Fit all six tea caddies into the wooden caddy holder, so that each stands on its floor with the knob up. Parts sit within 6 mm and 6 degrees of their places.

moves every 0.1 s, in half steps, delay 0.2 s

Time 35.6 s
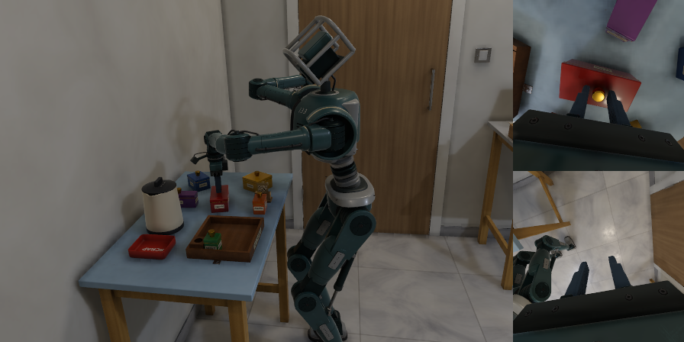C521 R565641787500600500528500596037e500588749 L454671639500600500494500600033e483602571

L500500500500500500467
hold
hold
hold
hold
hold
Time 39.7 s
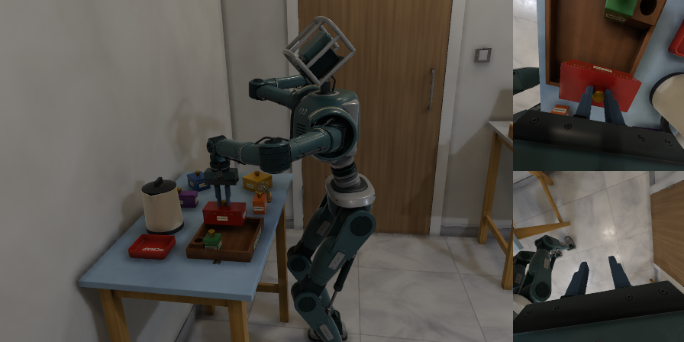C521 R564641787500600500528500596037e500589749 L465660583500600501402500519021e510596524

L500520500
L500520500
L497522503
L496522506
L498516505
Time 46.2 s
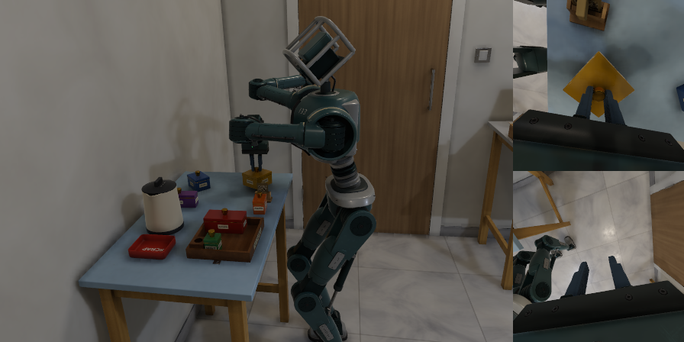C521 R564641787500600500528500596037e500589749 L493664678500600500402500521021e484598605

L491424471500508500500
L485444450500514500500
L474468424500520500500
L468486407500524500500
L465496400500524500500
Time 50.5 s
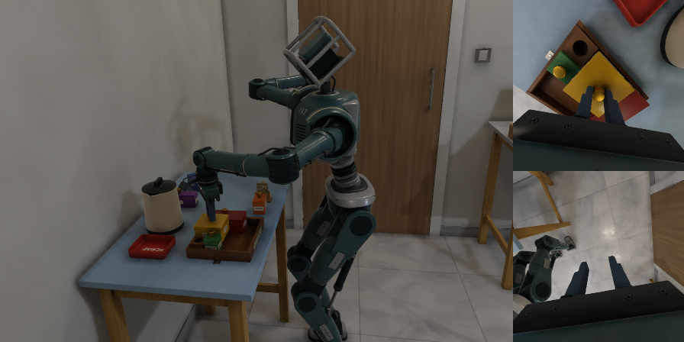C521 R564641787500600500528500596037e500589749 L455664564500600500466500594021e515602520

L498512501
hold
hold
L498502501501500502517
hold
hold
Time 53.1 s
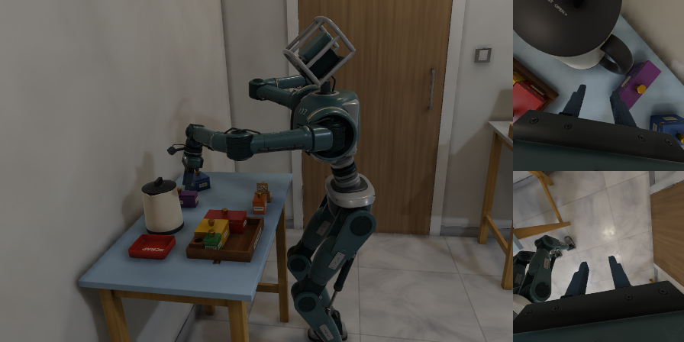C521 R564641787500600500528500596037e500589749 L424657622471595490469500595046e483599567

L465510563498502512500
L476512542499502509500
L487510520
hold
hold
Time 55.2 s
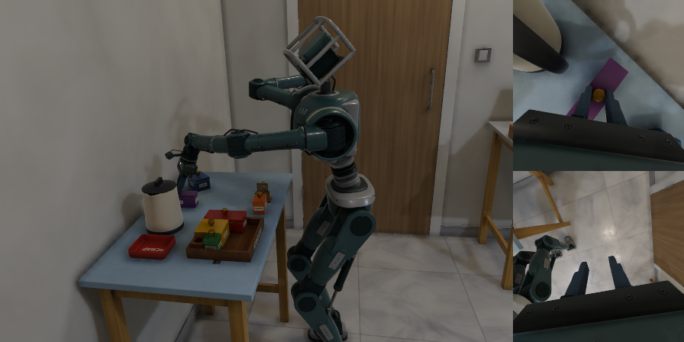C521 R564641787500600500528500596037e500589749 L412670642461591488470500595022e482607593

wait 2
L500490500
L500476500
L500456500
L503438501
L513420499500496500500
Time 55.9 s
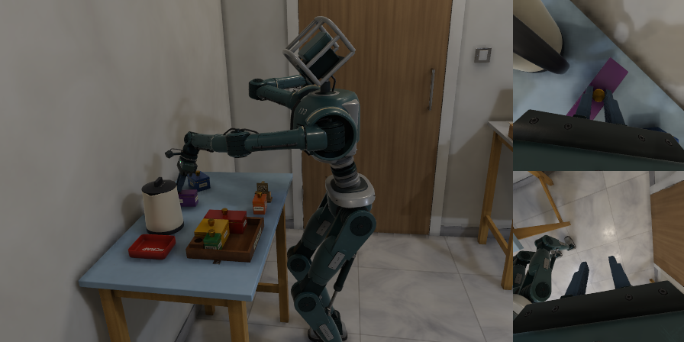C521 R564641787500600500528500596037e500589749 L412669642461591488470500595021e482606592

L527412498500490500500
L551422499498480501500
L573442499498472501500
L587470496500468500500
L593488491500464500500
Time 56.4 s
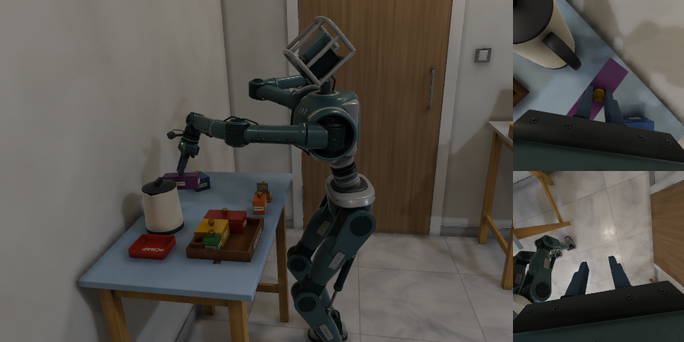C521 R564641787500600500528500596037e500589749 L418648642462591485462500593021e482595588

L593498478499464498500
L589500465499462498500
L582500451500462500500e504488455
L574502438500462500500e511464451
L568502428499462498500e515456447
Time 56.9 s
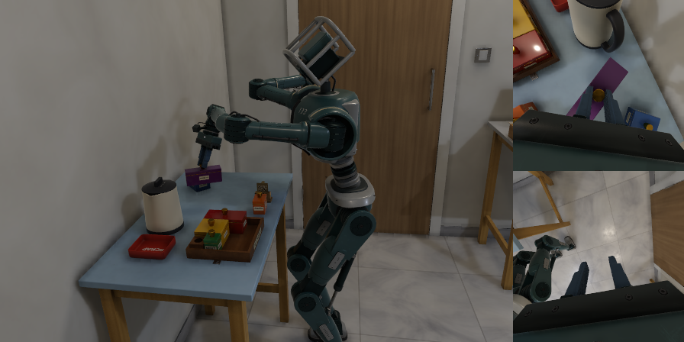C521 R564641788500600500528500596037e500589749 L442644638468591473435500576021e482591581

L560502424499462498500e518460443
L554502418499462498500e521464440
L550502415500462500500e523478433
L548500414500464500500e524494430
L545500413499464498500e530494428
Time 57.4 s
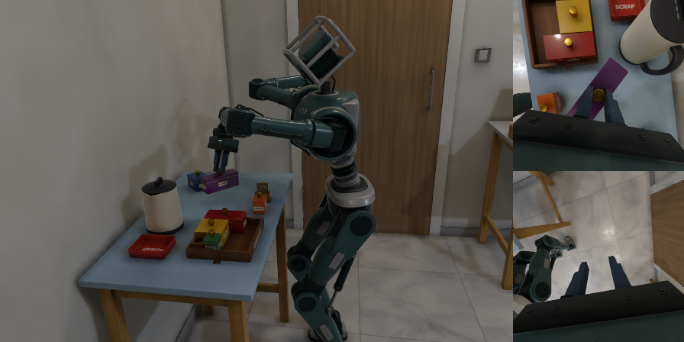C521 R564641787500600500528500596037e500589749 L458644621478591465415499552021e486581566

L543500414499462498500e538478433
L544500416500462500500e541480436
L545500418500464500500e544494431
L546502415499464498500e547504428
L544504416500464500500
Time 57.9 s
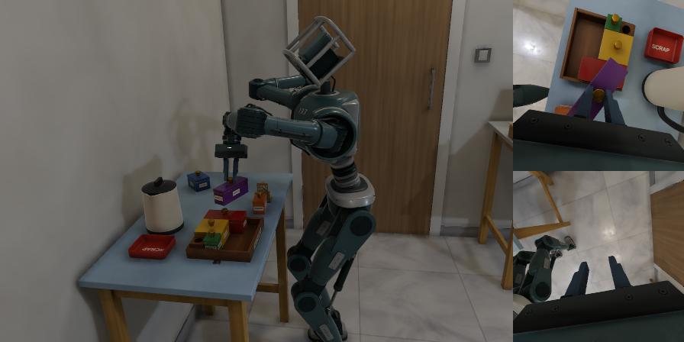C521 R564641787500600500528500596037e500589749 L471644597491591460402499520021e496577547

L543506418500464500500
L538514429500468500500
L531522443499474498500
L518528465499486498500
L506530487500494500500
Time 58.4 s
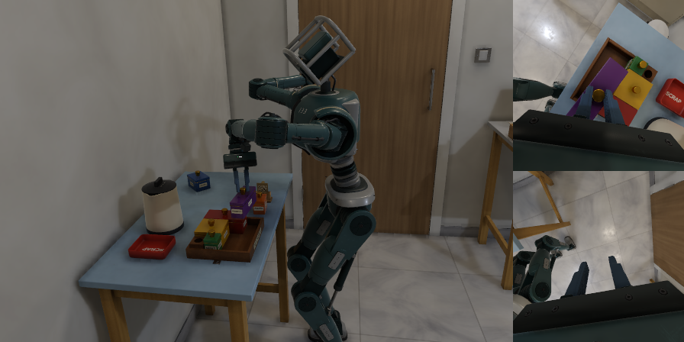C521 R564641787500600500528500596037e500588749 L484646573506591460401499484021e510581528

L501520497
L500506500
hold
hold
hold
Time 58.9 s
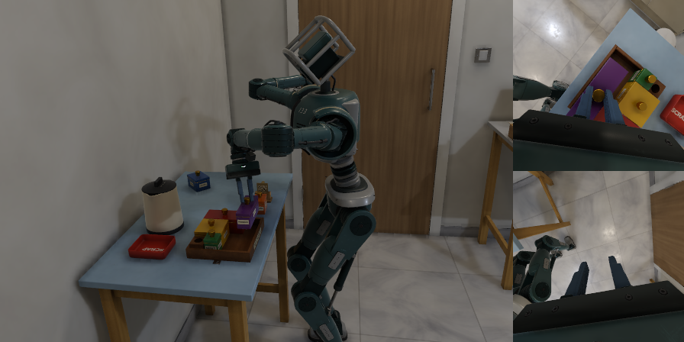C521 R564641787500600500528500596037e500588749 L486651568509591460403500477021e513584524

L501502504
L502504506
L501510504
L501518502
L498530501
L498540501e488510509
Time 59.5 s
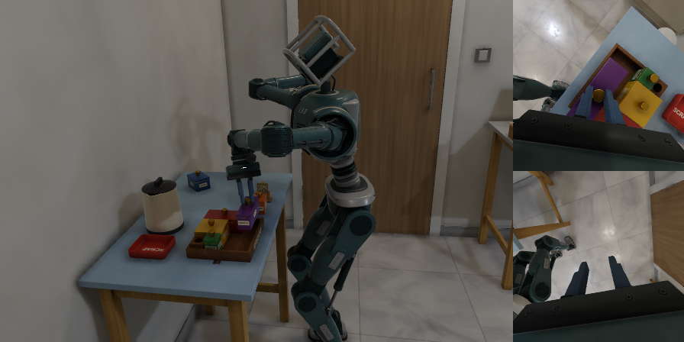C521 R564641787500600500528500596037e500588749 L486653569509591460403500477021e512585525

L498540501
L498534501
L501534502
L501532504
L501522504
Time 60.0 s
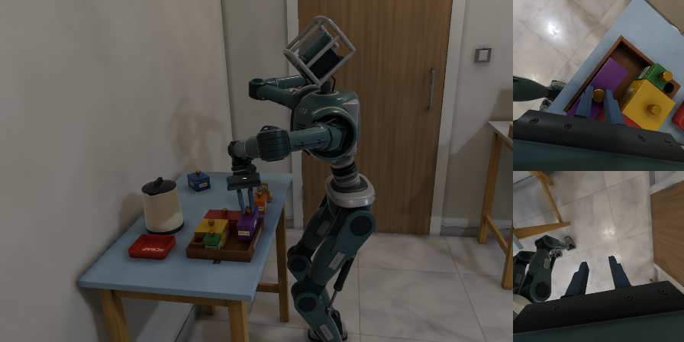C521 R564641787500600500528500596037e500589749 L486663569509591460403500477021e509588526

L499510503
L500504500
hold
hold
L500500500500500500517
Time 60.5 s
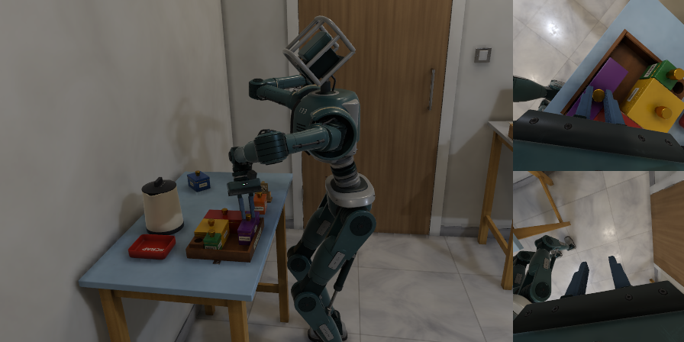C521 R564641787500600500528500596037e500589749 L486668570509591460403500477021e508590527

hold
hold
hold
L500498500
L501490502
L501480502
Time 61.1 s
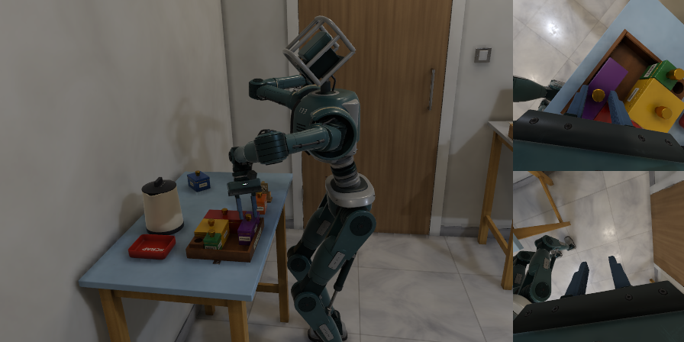C521 R564641787500600500528500596037e500589749 L486668570509591460403500477038e508590527

L503466507500504500500
L503458518502508499508
L508464542504518500500
L512476564507526502500
L516486578509530501500e463482543
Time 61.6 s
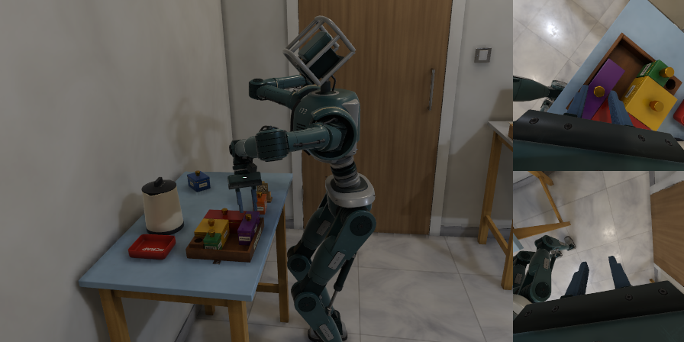C521 R565641787500600500528500596037e500589749 L487661572508592461402500480038e508588527

L518492583510534498500e459482553
L518496588510536498500
L517500586510534498500
L517504586512534497500
L517504586512534497500
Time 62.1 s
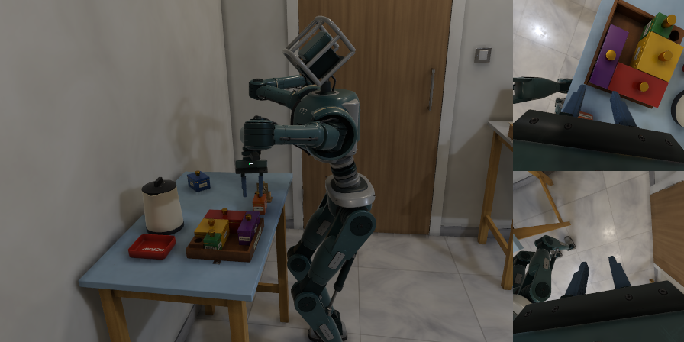C521 R564641787500600500528500596037e500589749 L491657593497594467400500509046e499583539

L517506581509532496500
L514508574509530496500
L511512556507522497500e481504544
L507514538506516498500
L503508518
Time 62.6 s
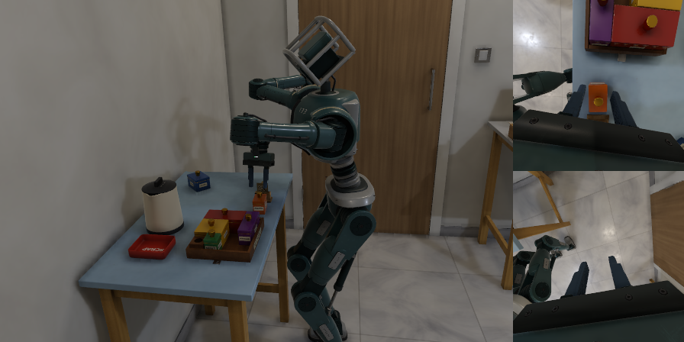C521 R564641788500600500528500596037e500589749 L495658615491597478408501539046e489585556

L500502506
hold
L500502500
hold
hold
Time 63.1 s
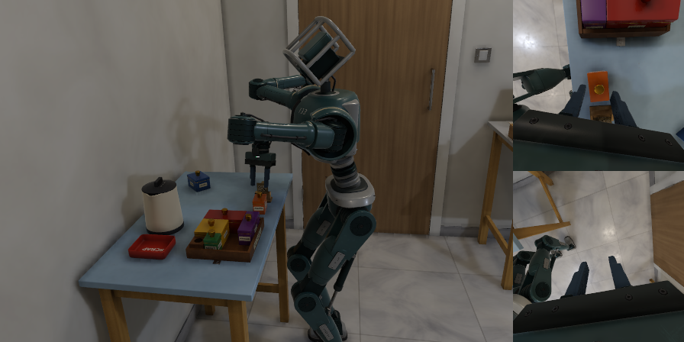C521 R564641787500600500528500596037e500589749 L496660620491598481411500545046e487586560

hold
L498512501
L497526503500500500494
L497536503
L496540501500500500487
L498534501
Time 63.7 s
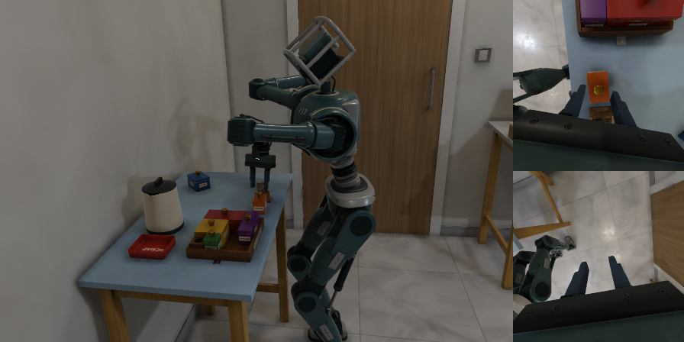C521 R565641787500600500528500596037e500589749 L496663621491598481411500545046e486587561

L500522500
L500510500
hold
hold
L500500500500500500467
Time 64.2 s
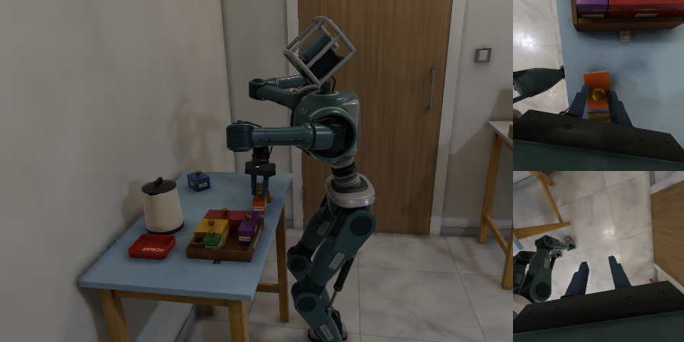C521 R564641787500600500528500596037e500589749 L496671621491598481411500545033e485592562

hold
hold
hold
hold
hold
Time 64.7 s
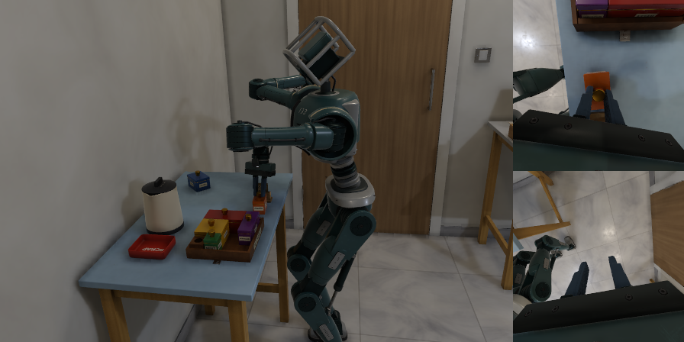C521 R564641787500600500528500596037e500589749 L495671621491598481411500545021e485592562

L500490500
L500480500
L500462500
L499444498
L496426491
L494418479
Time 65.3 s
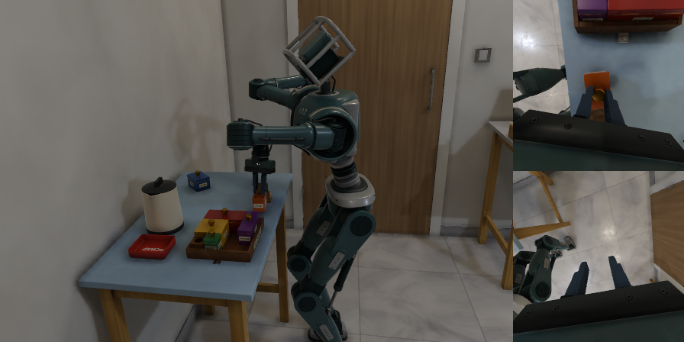C521 R564641787500600500528500596037e500589749 L495666621491598481411500545021e486590561

L483426457500502500500e535456443
L475442437
L466462421500502500500
L464480413
L462492410498502501500
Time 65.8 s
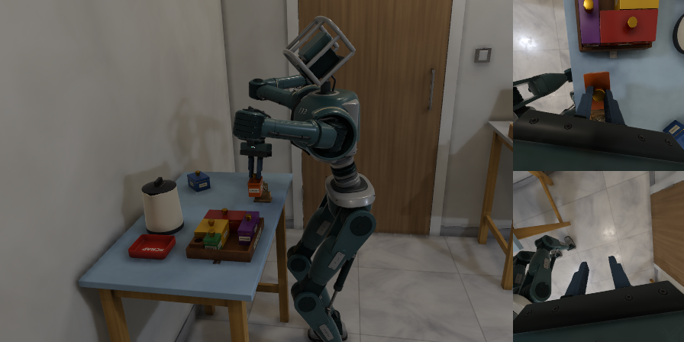C521 R564641788500600500528500596037e500589749 L492647612491598482411500546021e494579548

L461496408498504501500
L459498408e563518432
L459500408500502500500e564518440
L463504411e560520450
L464508413498502501500
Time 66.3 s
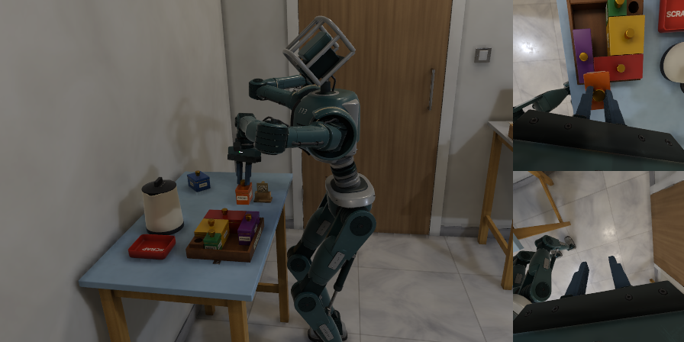C521 R564641787500600500528500596037e500589749 L481644587490598482412500548021e510584526

L469516426
L475524443500502500500
L485528467
L493528488
L498518501
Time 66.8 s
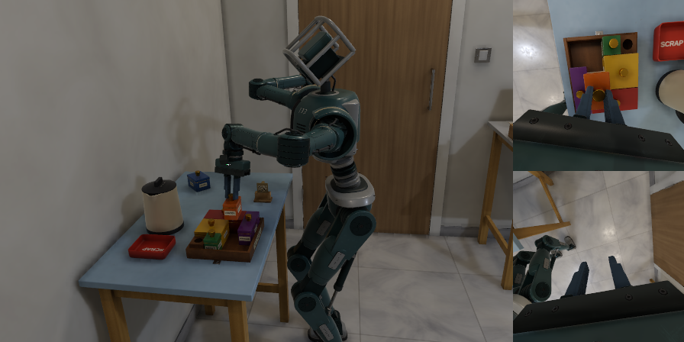C521 R565641787500600500528500596037e500589749 L473647567490598481413500549021e523590516

hold
L501500502
hold
hold
L501502497
L504504494500502500500
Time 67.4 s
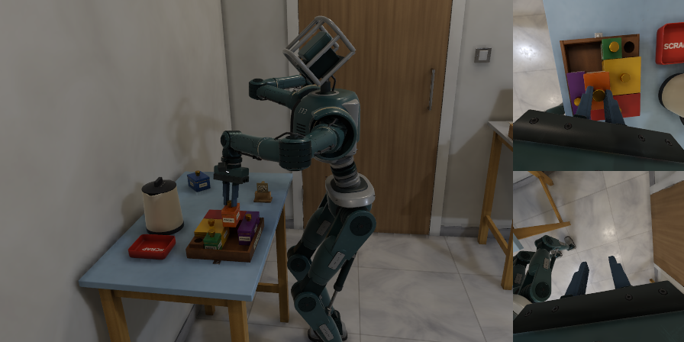C521 R564641787500600500528500596037e500589749 L472652564490598482413500550021e524591516

L505512496
L502518499
L500528500
L498536501
L500538500
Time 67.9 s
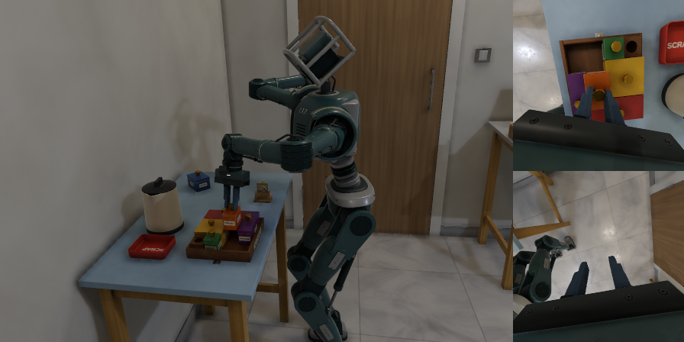C521 R564641787500600500528500596037e500589749 L472655564490598482414500551021e524593515

L500536500
L499536503
L500536504e488504507
L501526504
L501512502
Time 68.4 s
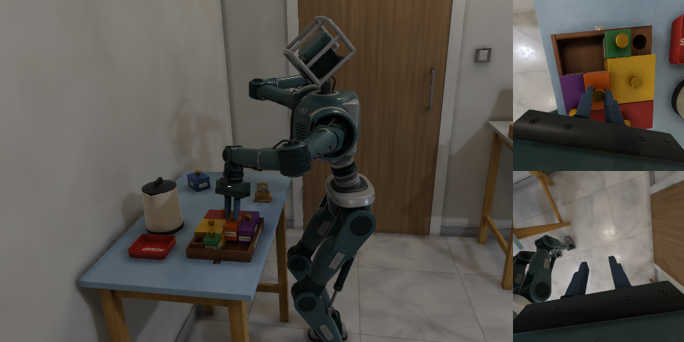C521 R564641787500600500528500596037e500589749 L472666564490598482414501551021e523596516

L500504500
hold
hold
L500500500500500500517
hold
hold
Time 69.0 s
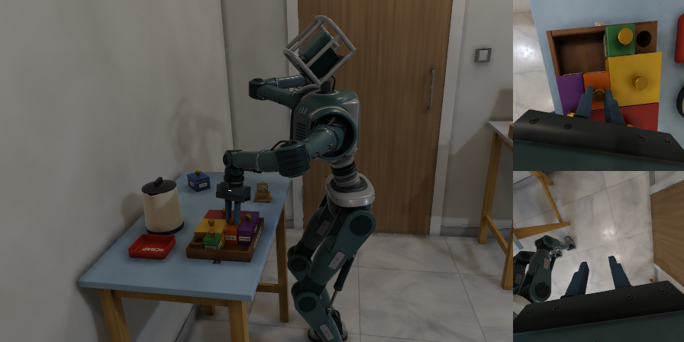C521 R564641787500600500528500596037e500588749 L472669564490598481414501551021e522596516

hold
L500498500
L500490500
L501478502
L498464507498502501500
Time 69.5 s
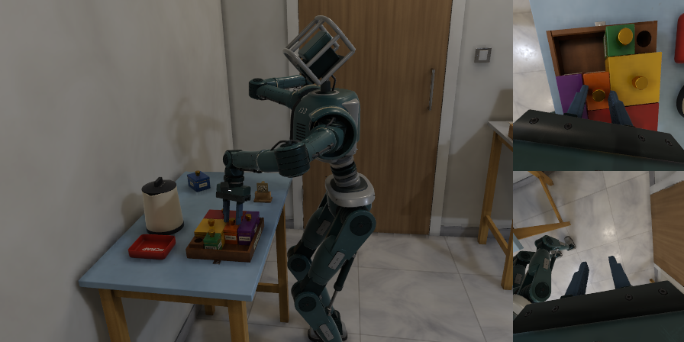C521 R564641787500600500528500596037e500588749 L472669564490598481414501551038e522596516

L494456517498506501508
L485460545496516501500
L474472570495524504500
L466484589493530505500e426476557
L465492596493534505500e422480570
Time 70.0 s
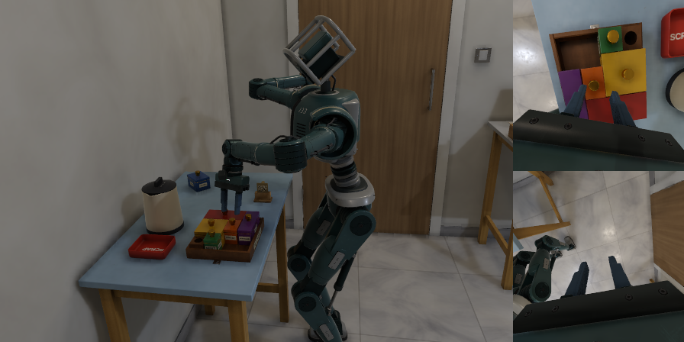C521 R565641787500600500528500596037e500588749 L471659569488597481417500556046e519593518

L464496600494536507500e427488572
L463500601496534506500e433490576
L461500603496534506500
L463500603497536508500
L464500600497536510500
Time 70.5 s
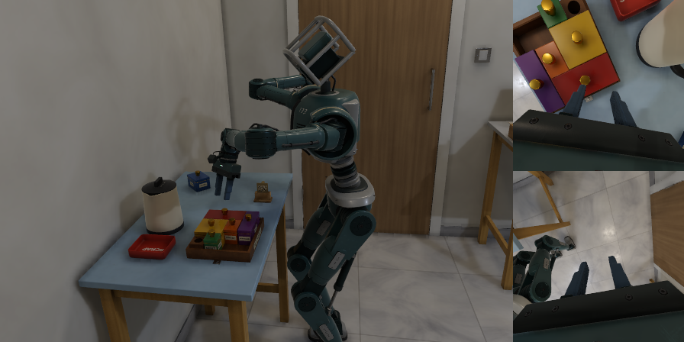C521 R564641787500600500528500596037e500589749 L461657595477595481438501578046e499588537

L463500601497536510500
L461500603497536510500
L461500603497536508500
L461500603499536509500
L463500601499536509500
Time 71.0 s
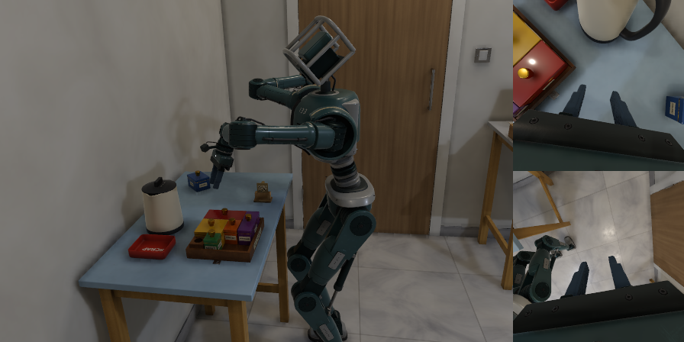C521 R564641787500600500528500596037e500589749 L452657620465593486464500593046e487589559

L463500603500536511500
L463500603502536510500
L463500601502536510500
L461500602502536510500
L461500602504536509500
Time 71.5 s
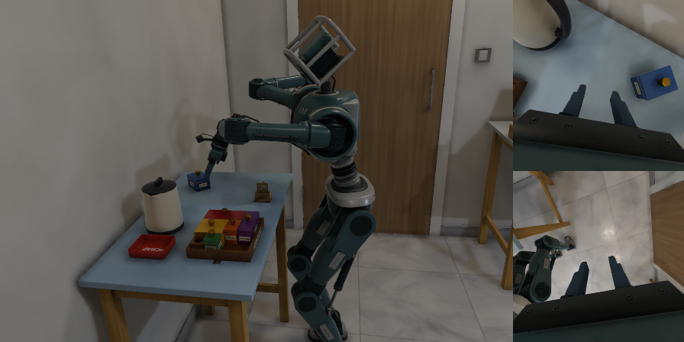C521 R564641787500600500528500596037e500589749 L441657651454589500501500600046e482591580

L461500602504536509500
L464502594503534507500
L468504588503530507500
L475508566503524507500
L481510544504516505500
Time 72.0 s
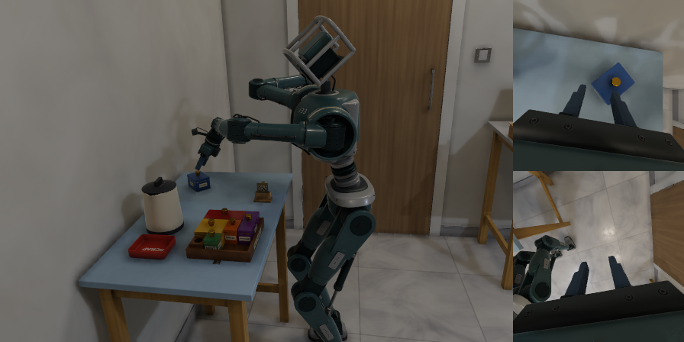C521 R564641787500600500528500596037e500589749 L431658676450585516530500595046e483597600

L488508520503508503500
L496504506
L498500501500500500500
hold
hold
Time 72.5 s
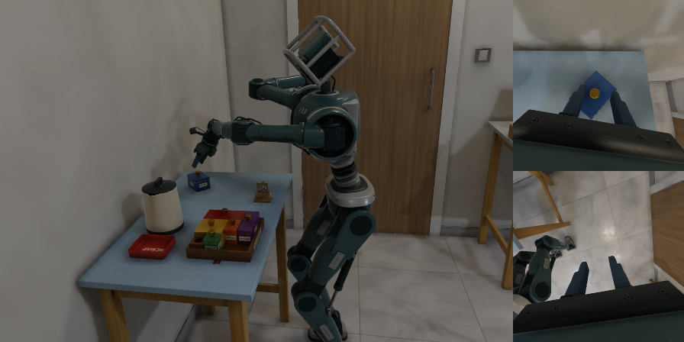C521 R564641787500600500528500596037e500589749 L426660689450583525545500589046e485601608

hold
L497512497
L494526496500500500495
L497536497
L499538498500500500488
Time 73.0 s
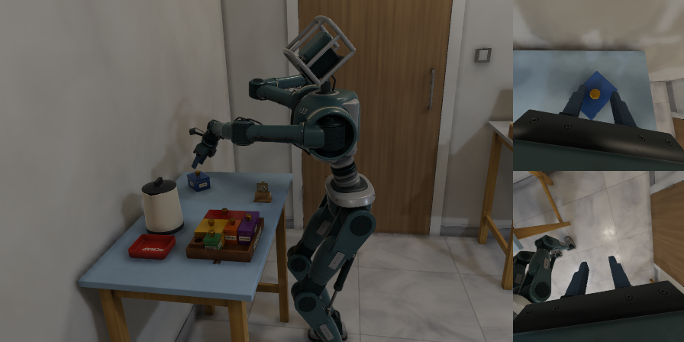C521 R565641787500600500528500596037e500589749 L426661689450583525545500589046e485602609

L498530501
L500522500
L500510500
hold
hold
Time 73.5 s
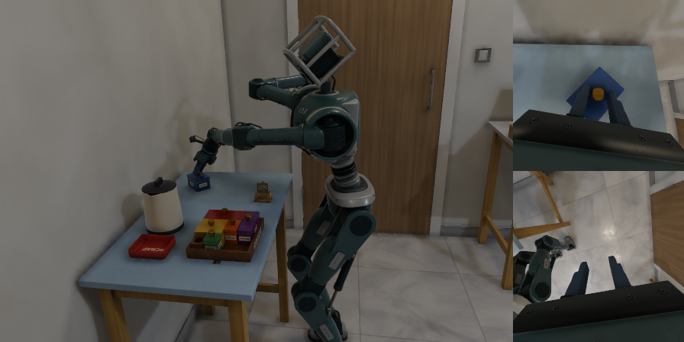C521 R564641787500600500528500596037e500589749 L425669689450583525545500589033e486606610

L500500500500500500467
hold
hold
hold
hold
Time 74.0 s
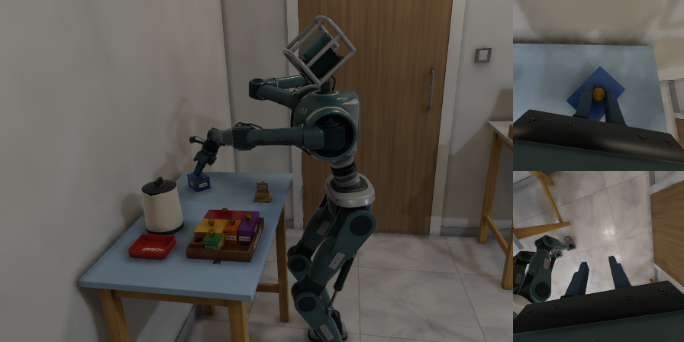C521 R564641787500600500528500596037e500589749 L425669689450583525545500589022e486607610

hold
L500490500
L500476500
L500454500
L503436497
L507420484500498500500
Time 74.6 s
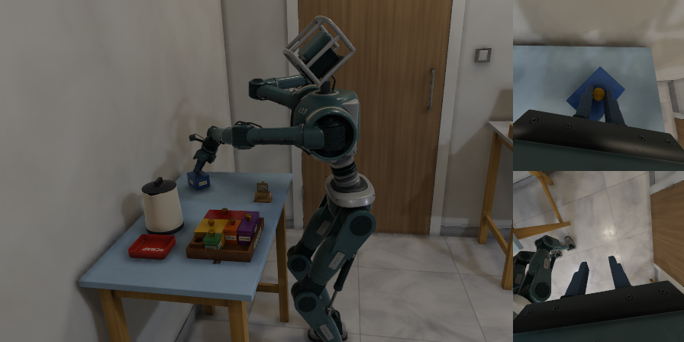C521 R564641787500600500528500596037e500589749 L425666689450583525545500589021e486605609

L511412468500494500500
L518426443500492500500
L525446421500488500500
L529468405500484500500
L532486397500484500500
